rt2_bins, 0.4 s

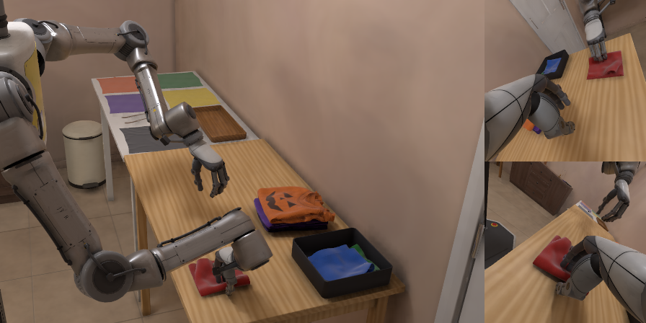R 556 -176 799, -1 11 -99, -14 98 11, 33, tips 15 26 134, 25 75 135, 7 76 135, -11 74 131. L 564 138 912, 0 0 -100, -70 72 0, 35, tips 14 -25 134, 25 -76 135, 6 -76 135, -11 -77 131. Base. Camera 289 -1330 1747, 23 87 -44, 97 -23 4

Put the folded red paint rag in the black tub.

0 128 131 129 128 128 128 242 129 139 125 127 121 126 128 123 127 128 127 128 128 128 128 128 128 128 169 128 128 128 128 128 128 128 128 128 128 128 128 128 128 128
